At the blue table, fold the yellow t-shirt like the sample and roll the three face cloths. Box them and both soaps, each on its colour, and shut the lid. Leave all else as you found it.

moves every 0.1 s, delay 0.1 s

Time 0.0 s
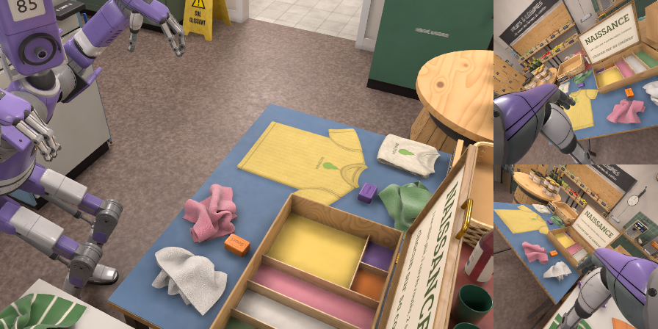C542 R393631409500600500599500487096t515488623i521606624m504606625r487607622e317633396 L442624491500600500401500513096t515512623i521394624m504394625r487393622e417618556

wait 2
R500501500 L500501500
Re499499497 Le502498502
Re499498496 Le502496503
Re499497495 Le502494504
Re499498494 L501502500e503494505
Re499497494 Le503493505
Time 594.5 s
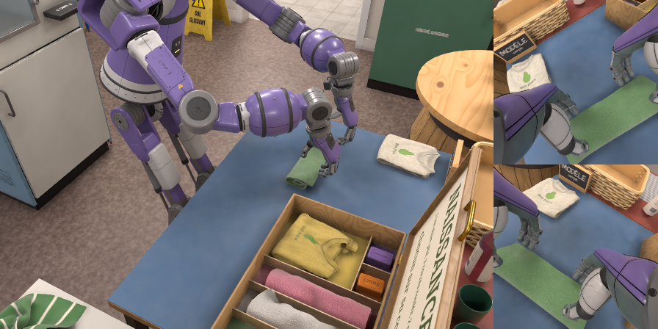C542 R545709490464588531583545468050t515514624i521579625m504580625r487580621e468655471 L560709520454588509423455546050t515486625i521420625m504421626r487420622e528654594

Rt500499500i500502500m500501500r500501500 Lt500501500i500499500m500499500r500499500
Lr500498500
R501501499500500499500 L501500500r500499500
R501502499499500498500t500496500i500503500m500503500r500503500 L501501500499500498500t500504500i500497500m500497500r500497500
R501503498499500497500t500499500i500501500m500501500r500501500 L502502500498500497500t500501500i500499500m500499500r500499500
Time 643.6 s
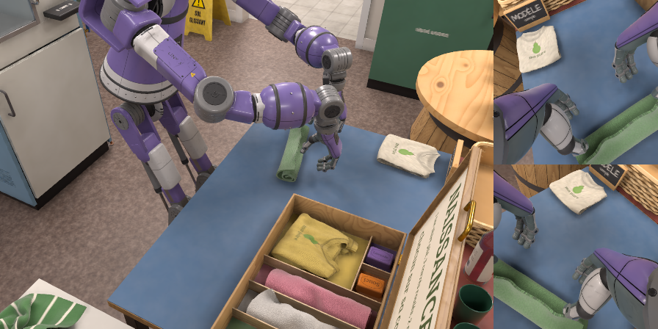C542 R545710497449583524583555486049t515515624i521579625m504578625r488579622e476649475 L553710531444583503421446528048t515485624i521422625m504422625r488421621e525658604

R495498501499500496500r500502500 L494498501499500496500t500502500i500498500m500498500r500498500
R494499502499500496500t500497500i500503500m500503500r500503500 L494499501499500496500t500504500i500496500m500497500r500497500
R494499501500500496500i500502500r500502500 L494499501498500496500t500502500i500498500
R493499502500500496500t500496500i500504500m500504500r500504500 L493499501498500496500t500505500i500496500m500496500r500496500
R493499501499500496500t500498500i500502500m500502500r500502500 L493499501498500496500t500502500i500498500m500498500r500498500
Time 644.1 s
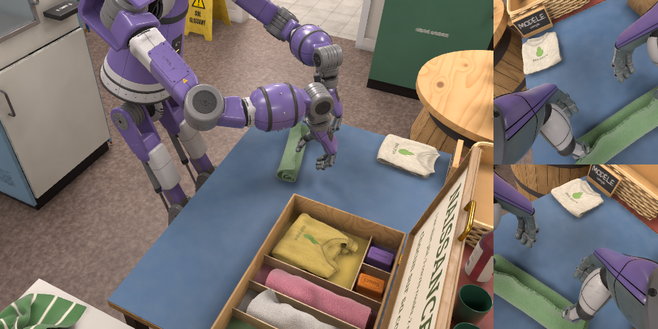C542 R543709497456587522587548486057t515511624i521583625m504583625r487584622e470652471 L551709532451587501417453529058t515489624i521417626m504417625r488416621e524659609

R493499501499500496500t500496500i500504500m500504500r500504500 L492500501499500496500t500505500i500496500m500496500r500496500
R493500502499500496500i500502500m500502500r500502500 L492500501499500496500t500503500
R492500502500500496500t500495500i500504500m500504500r500504500 L492499501498500496500t500505500i500495500m500495500r500495500
R491500502500500495500t500497500i500502500r500502500 L491500502498500495500t500503500i500497500m500497500r500497500
R491501502499500495500t500496500i500504500m500504500r500504500 L491501502498500495500t500504500i500496500m500496500r500496500
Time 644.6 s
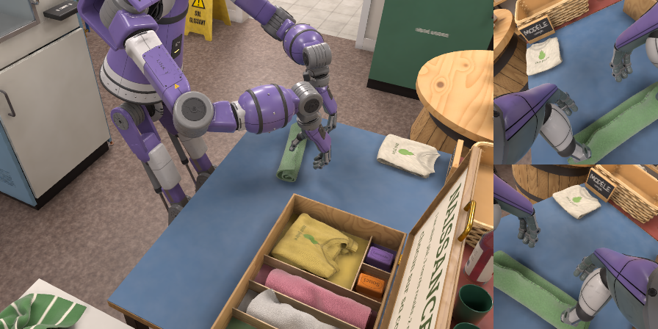C542 R539709498463590521590541485067t515506624i521588625m504588625r487588622e464654467 L547709532457590498414460530068t515495625i521411626m504411625r488411622e522661613

R490502503499500494500 L490503501498500495500m500497500
R489505503499500494500t500496500i500505500m500504500r500505500 L488505500498500494500t500504500i500496500m500496500r500496500
R488507503499500493500i500503500r500503500 L487508500498500493500m500497500
R488509503499500493500t500496500i500504500m500504500r500504500 L487510501498500493500t500504500i500496500m500496500r500496500
R489510503499500492500t501499500i499500500m501501500r500501500 L489511502497500493500t500501500i500499500m500499500r500499500
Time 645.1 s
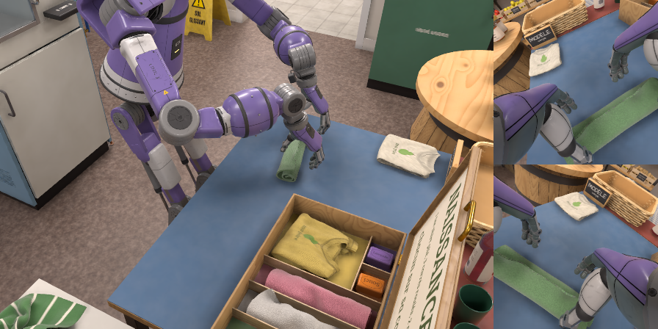C542 R534711499474595520594529484079t514500624i521594626m503594625r487595622e453659462 L541712533469595495409472532081t515501625i521405626m504405625r488405622e517664618

R490513503498500490500i500499500r500499500 L490514502496500491500
R491514502498500488500t500502500i500498500m500497500r500498500e477508495 L491515502496500489500t500498500i500502500m500503500r500503500
R493513501498500488500t500504500i500498500m500498500r500497500 L493513502496500489500t500496500m500501500
R495510501498500489500t500516501i500492501m500495500r500496500 L495510501496500490500t501483501i499509501m500505500r500504500
R498506501499500493500t500503500i500497500m500497500 L499506500497500493500t500497500i500504500m500503500
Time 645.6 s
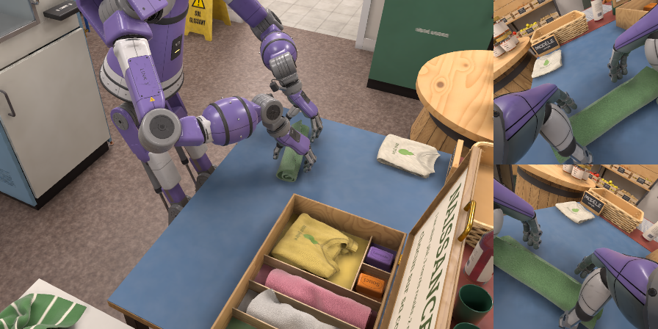C542 R530718500493598517598510484075t515502625i521592626m504593625r487593622e441663461 L538718533486598488406490533077t515499625i521406626m504406625r488406622e511669623

Rt500509500i500495500m500496500r500496500 L500503500t500494500i500503500m500503500r500504500e499499502
R501501499500500499500t500497499i500502499m500498500r500498500 L501502500500500499500t501482498i500510499m500507499r500506500
R501502499500500499500t500500499i500497499m500496500r500496500 L502501500500500499500t500500499i500502499m500505500r500504500
R501502499t500506500i500495500r500493500 Lt500500499i500501499r500504500
R502500499500500501500t500501500i500498500m500498500r500498500 L502500500500500501500t500494499i500505500m500506500r500505500
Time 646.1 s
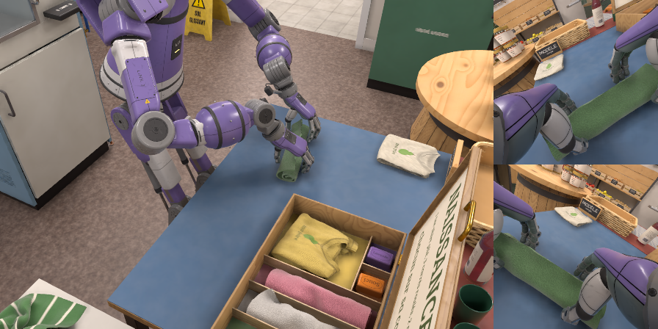C542 R530719500498599516599505484063t515509624i521587625m504587625r487587622e440664461 L538720533491599487406496533056t515486624i521415625m504414625r488413622e510668624

R503499499500500503500t500503500i500497500m500499500r500496500 L503499500501500503500t500493500i500506500m500505500r500504500
R504498499501500506500t500512499i500492500m500495500r500495500 L504498499502500505500t500504500i500502500m500502500
R504498499501500507500t502526496i500485499m500492499 L504498499503500507500i500498500
R504498499501500508500t503537489i500477496m500486498r500495500 L504498499503500507500t500505500i500499500m500501500r500501500
R504498499502500508500t502524492m500487498r500492500 L504498499503500508500
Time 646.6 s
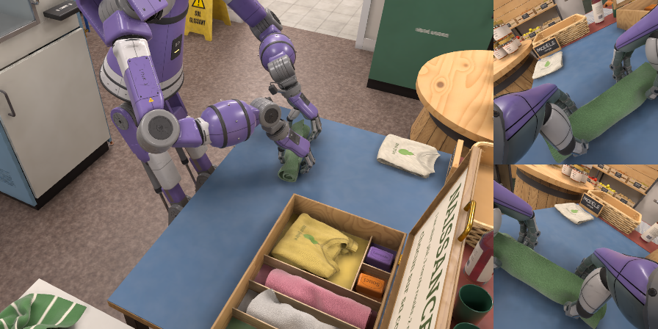C542 R531719499490598517598513484031t516530622i521573625m504579625r487580622e445662462 L539719533483598490406487533054t515487624i521418625m504418625r488417622e513667621

R504498499502500508500t500509497i500491498r500491500 L504498499503500508500t500498500i500502500m500502500r500502500
R504498499501500509500t499497502i500499500m500499500r500496500 L505498499503500508500t500491500i500505500m500502500r500506500
R504498499501500509500t498484505i500507502m500505502r500503500 L504498499503500507500t501481498i500510499m500505499r500506500
R503498499t498476505i500512502m500508502r500507500 L502498499502500505500t501480497i500511499m500506499r500505500
Rt498477503i500512501m500507501r500506500 Lt500489498m500506499r500506500
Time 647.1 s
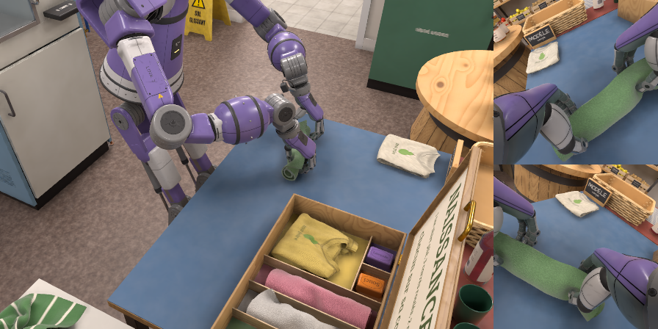C542 R532718499476595519595527484019t517536621i521568624m504572624r487573622e452660463 L541718533471595494409474532040t516478624i521424625m504421625r488423622e516666618

Rt499488501i500506500 L500500500t500498500m500505500r500507500
R500500500500500500500 Lt499503501r500507500
Lt500503501
Lt500503501i500500501m500501501r500503500
hold
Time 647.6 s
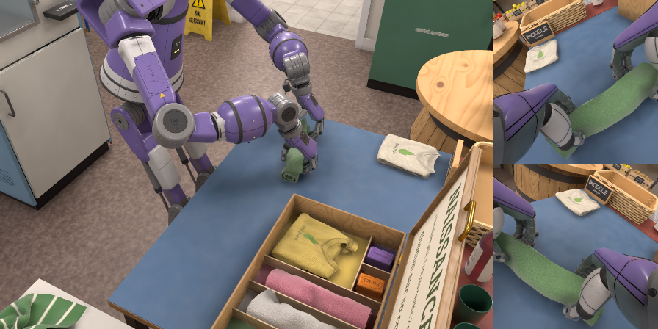C542 R533717499475595519595528484049t515515624i521578625m504578625r487579622e452660463 L541718533469595494409472532026t516471623i521431624m504429625r488432622e516665618

Lm500501500r500502500
Li500501500m500502500r500502500
Lt500501500
R502500500501500503500 L502500500501500503500t499503500i500498500m500499500r500498500
R504500499501500507500 L504500499502500506500t499508501i500494500m500494500r500491500
R505499499501500508500 L506499498502500508500t500511501i500491500m500491500r500488500
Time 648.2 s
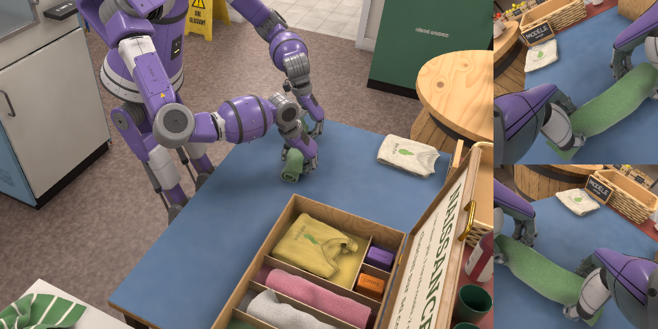C542 R533717499472594520594531484049t515515624i521578625m504578625r487579622e455659464 L541718533467594495410470531030t515474624i521430625m504430625r488433622e517665616

R505499498501500508500 L505499499503500508500t500510500i500492500m500492500r500489500
R504499499502500508500 L504499499503500507500t500506500m500496500
R504499499502500507500t500499500i500501500m500501500r500502500 L503499499502500506500t500501500i500501500m500501500r500499500
R503500500501500505500 L503499499501500504500t500502500i500498500m500498500r500498500
R502499500t500498500i500502500m500502500 L502498499501500502500i500498500m500498500
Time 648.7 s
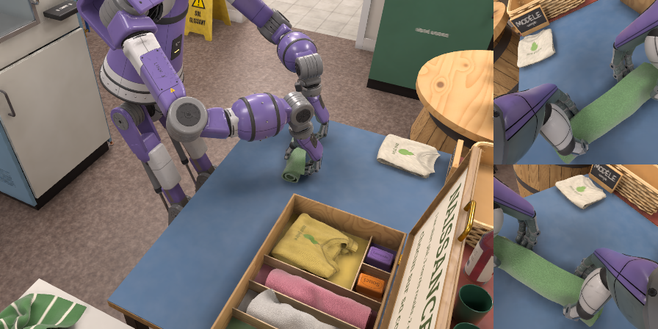C542 R535717498460589522588544485050t515515624i521579625m504579625r487580622e462657467 L543718532455589499415457530048t515485624i521422625m504422625r488421622e519664612

R502498500i500502500m500502500r500502500 L502498499501500501500t500503500i500496500m500496500r500497500
R501499499500500501500t500498500i500502500m500502500 L501498499i500498500m500498500
R501499499t500497500i500503500m500502500r500503500 L501498499500500501500t500503500i500497500m500497500r500497500
R501499500t500498500i500502500r500502500 L502498500500500501500i500498500m500499500
R502498500t500497500i500503500m500503500r500503500 L502498500t500503500i500497500m500497500r500497500
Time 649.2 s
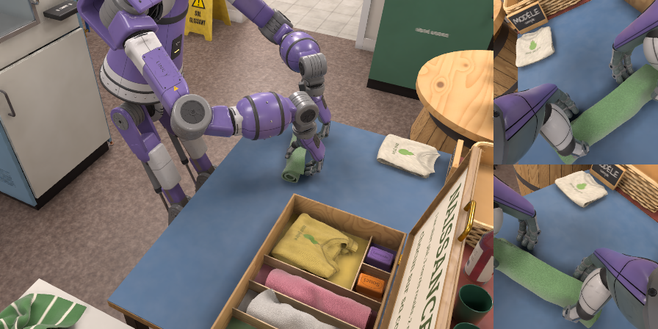C542 R536716498458588523587546485056t515511625i521582625m504582625r487583622e463656468 L544717532453588500416455530056t515489624i521417625m504417625r488417622e520663611

R502498500500500501500 L502498499m500498500
R502498499t500497500i500503500m500503500r500503500 L502498499t500503500i500497500m500497500r500497500
R503498499 L502498499i500499500r500498500
R503498500t500497500i500503500m500503500r500503500 L502498500t500504500i500497500m500497500r500497500
R502497500i500502500 L502497500t500502500i500498500m500498500
